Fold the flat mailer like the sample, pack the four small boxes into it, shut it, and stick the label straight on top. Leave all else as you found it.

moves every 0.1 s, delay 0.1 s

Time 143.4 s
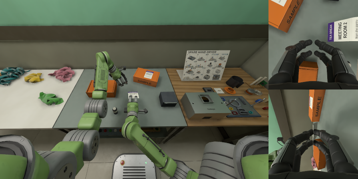C550 R502635350503528596503596472000t519496645i518506646m482504646r482494646e554641246 L482634388545589504509500400006t518511647i518489647m482489646r482510647e451607315 E500550

B516564491
B517566490
B518566490
B517566490
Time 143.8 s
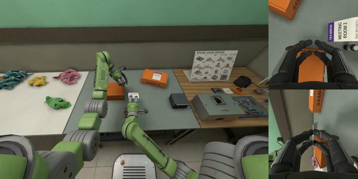C550 R502635350503528596503596472000t519496645i518506646m482504646r482494646e557641245 L482634387545589504509500400006t518511647i518489647m482489646r482510647e454607314 E500550

B516564491
B516560491
B515555492
B513549492
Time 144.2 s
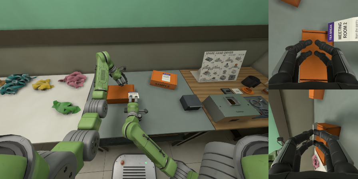C550 R502635350504528596503596472000t519496645i518506646m482504646r482494646e556641245 L483634387546589504509500400006t518511647i518489647m482489646r482510647e452607314 E500550

B510542493
B508534495
B506525497
B504516498
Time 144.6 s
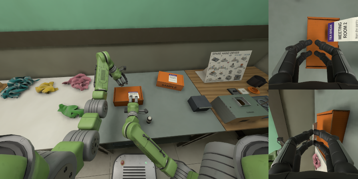C550 R503635350504528596503596472000t519496645i518506646m482504646r482494646e559641244 L483634387546589504509500400006t518511647i518489647m482489646r482510647e455607313 E500550

hold
hold
hold
hold
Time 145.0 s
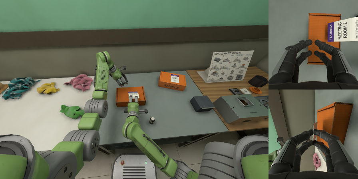C550 R502635350504528596503596472000t519496645i518506646m482504646r482494646e558641244 L483634387545589504509500400006t518511647i518489647m482489646r482510647e455607313 E500550

hold
hold
R488504517
R480507532
